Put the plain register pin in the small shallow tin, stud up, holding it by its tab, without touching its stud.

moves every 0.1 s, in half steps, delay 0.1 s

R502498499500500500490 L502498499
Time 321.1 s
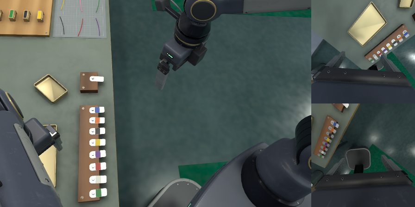C560 R535627342500600500567500574110e606538330 L460638283500600500567500574110e503543227

R489506505501496502500
R469516515502488508471
R442532529506478513500
R418546539507468517476
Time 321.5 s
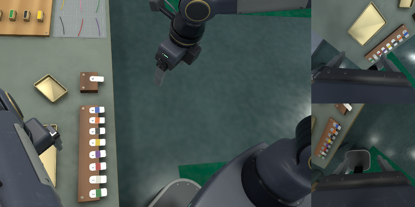C560 R528631346495600501561502579081e602540332 L460638283500600500567500574110e503543227

R403556546507462519500
R401560548508462521476
R405564545508462523500
R408568544508462523488
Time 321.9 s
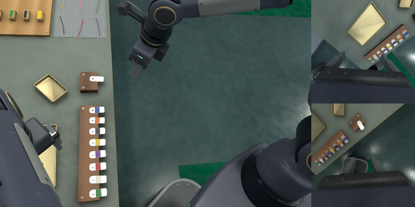C560 R508643355481598503537504593043e588550341 L460638283500600500567500574110e503543227

R414574540508462523500
R417580537508462523500
R431578529508466521500
R446574523507470519500
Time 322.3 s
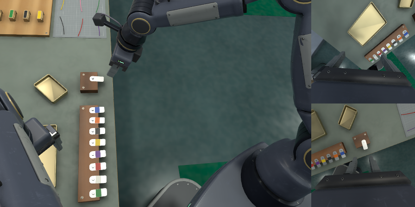C560 R491660363467594501510502599036e577564351 L460638283500600500567500574110e503543227

R465560516504476515500
R477546508503482512500
R488526503502490506500
R496510501
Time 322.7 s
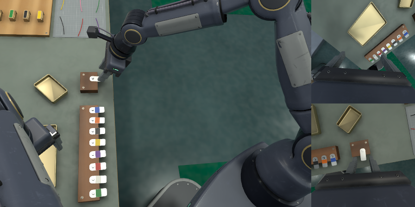C560 R485670366460592498497500600036e574574356 L460638283500600500567500574110e503543227

hold
hold
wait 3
R503498497
hold
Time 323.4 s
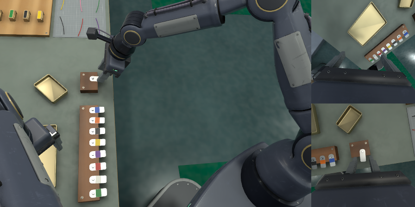C560 R485670366460591498497500600036e574574356 L460638283500600500567500574110e503543227

hold
R502500499501500502494
R502510499502498501500
R504520499502498499492
R501522498
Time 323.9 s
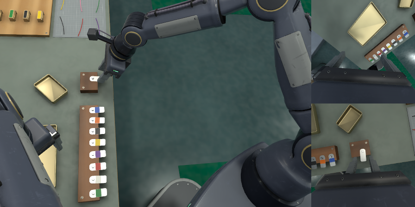C560 R485672366459591499496499600033e574575357 L460638283500600500567500574110e503543227

R501518498
R501514498
R502510499
R502504499
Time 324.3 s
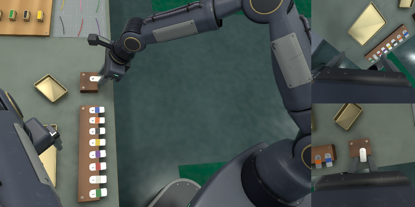C560 R485676365460591499496500600028e573577357 L460638283500600500567500574110e503543227

hold
hold
hold
R502498499501500502486
hold
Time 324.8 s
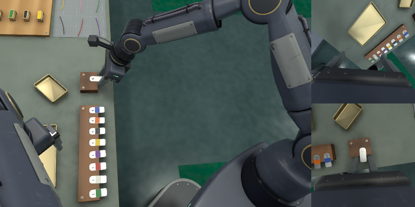C560 R485676365459591499496500600028e573577357 L460638283500600500567500574110e503543227

hold
hold
hold
hold
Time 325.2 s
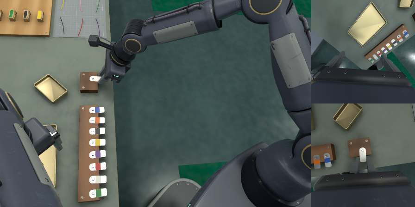C560 R485676365459591499496499600019e573577357 L460638283500600500567500574110e503543227

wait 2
R501488498
R499478498
R490470494499508498500
R476468490499520496500
R452472482498532494500
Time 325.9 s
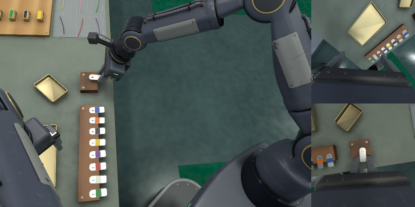C560 R484672365460591500500500600019e571574354 L460638283500600500567500574110e503543227

R430478474498540492500
R421486468497544490500e418524436
R418492467497546490500
R421500470498544492500
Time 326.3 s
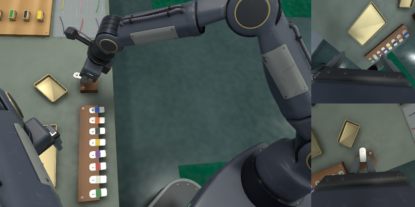C560 R469668360467594509528501596019e555577341 L460638283500600500567500574110e503543227

R421506468498544492500
R432512473498538494500
R446518478499532496500
R465520487499524498500
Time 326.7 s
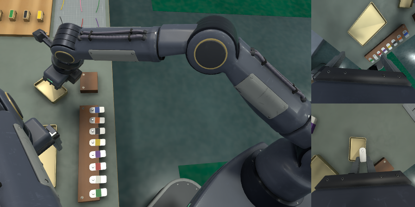C560 R454670354476596515555500583019e540593328 L460638283500600500567500574110e503543227

R481520493499516498500
R495512497499510498500
R502504499500504500500
hold
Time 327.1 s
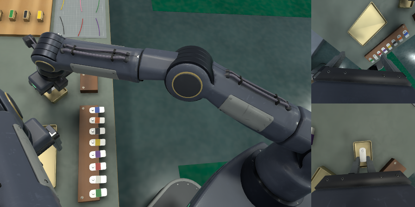C560 R450674352480596517564500577019e537602324 L460638283500600500567500574110e503543227

hold
hold
R502498499
R502502499
R504508499
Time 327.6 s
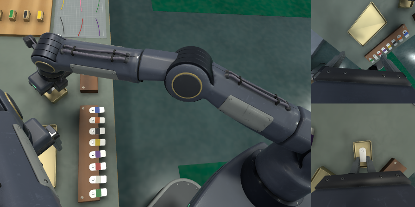C560 R450674352479596518564500577019e537602324 L460638283500600500567500574110e503543227

R504514501
R504518501
R504518501
R502512501
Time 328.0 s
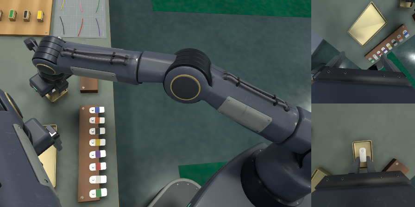C560 R450678352479596517564500577019e537604324 L460638283500600500567500574110e503543227

R502508501
hold
R504500499
hold
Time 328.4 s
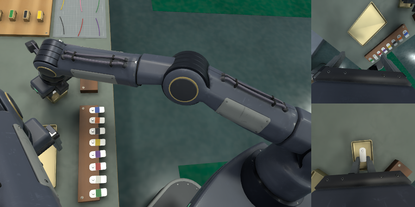C560 R450679352479596518564500577019e537605324 L460638283500600500567500574110e503543227

hold
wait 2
R506498498
hold
hold
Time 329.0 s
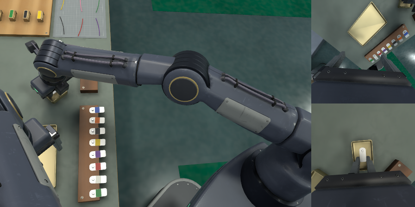C560 R450679352479596518564500577019e537604324 L460638283500600500567500574110e503543227

R504498501
hold
R504498501499500502510
R504498499499500502507
R504498499500500500500
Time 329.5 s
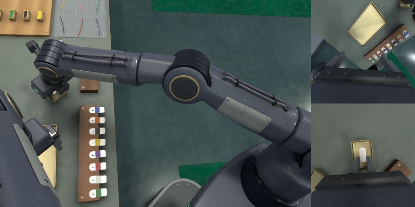C560 R450679352478596517564501577019e537603325 L460638283500600500567500574110e503543227

hold
hold
hold
R502494501
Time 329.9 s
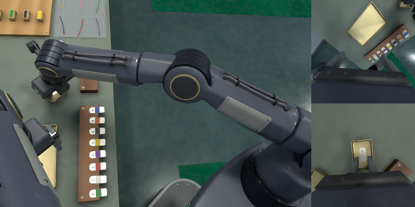C560 R450679352479596517564500577026e537604325 L460638283500600500567500574110e503543227

R502478501
R504458499
R509432495
R514416492500500500518
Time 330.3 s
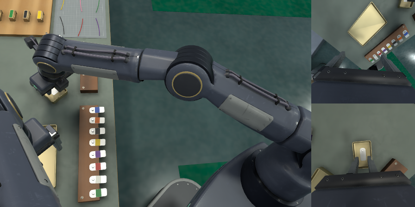C560 R450672352479596517564500577026e538598325 L460638283500600500567500574110e503543227

R518414489
R517424487
R514456492
R507482496
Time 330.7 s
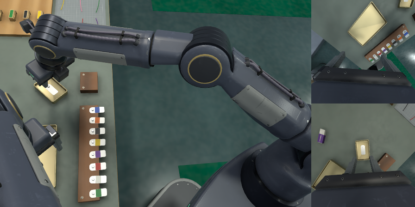C560 R453657350479596517564500577044e542586325 L460638283500600500567500574110e503543227

hold
hold
hold
hold
